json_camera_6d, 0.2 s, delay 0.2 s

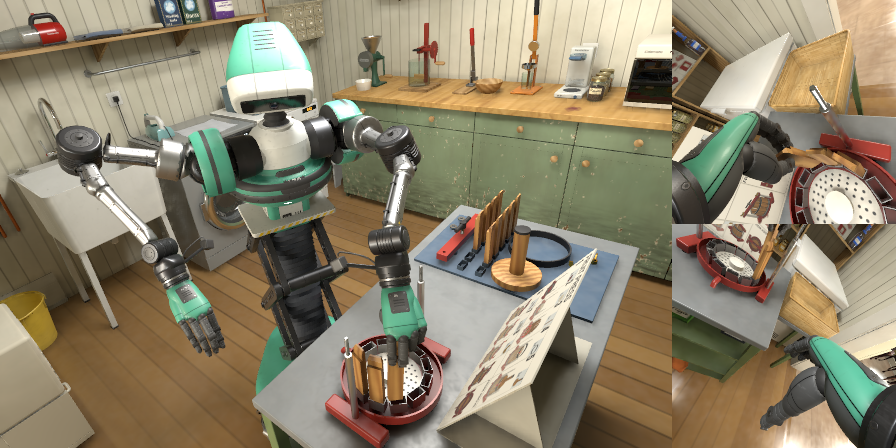R -302 256 959, 10 86 50, 65 32 -68, 96, tips 15 -12 123, 21 105 125, 4 106 125, -12 107 122, -28 104 102. L 115 252 782, 11 86 50, -7 -49 87, 10, tips 15 -33 124, 23 -58 125, 6 -57 125, -10 -42 56, -22 -41 51. Base. Camera 808, -10 -86 -50
{"right": {"position": [-0.302, 0.256, 0.959], "rotation": [0.751, -0.393, 0.531, 0.653, 0.323, -0.685], "gripper": 0.096, "thumb": [0.015, -0.012, 0.123], "index": [0.021, 0.105, 0.125], "middle": [0.004, 0.106, 0.125], "ring": [-0.012, 0.107, 0.122], "little": [-0.028, 0.104, 0.102]}, "left": {"position": [0.115, 0.252, 0.782], "rotation": [-0.992, 0.130, -0.003, -0.068, -0.493, 0.867], "gripper": 0.010, "thumb": [0.015, -0.033, 0.124], "index": [0.023, -0.058, 0.125], "middle": [0.006, -0.057, 0.125], "ring": [-0.010, -0.042, 0.056], "little": [-0.022, -0.041, 0.051]}, "base": [0.000, 0.000, 0.000]}

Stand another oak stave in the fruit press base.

{"right": {"position": [-0.302, 0.255, 0.959], "rotation": [0.751, -0.393, 0.531, 0.653, 0.323, -0.685], "gripper": 0.096, "thumb": [0.015, -0.012, 0.123], "index": [0.021, 0.105, 0.125], "middle": [0.004, 0.106, 0.125], "ring": [-0.013, 0.107, 0.122], "little": [-0.028, 0.104, 0.102]}, "left": {"position": [0.116, 0.254, 0.783], "rotation": [-0.987, 0.161, 0.015, -0.069, -0.502, 0.862], "gripper": 0.000, "thumb": [0.016, -0.044, 0.120], "index": [0.023, -0.053, 0.123], "middle": [0.006, -0.051, 0.122], "ring": [-0.011, -0.042, 0.056], "little": [-0.021, -0.041, 0.052]}, "base": [0.000, 0.000, 0.000]}
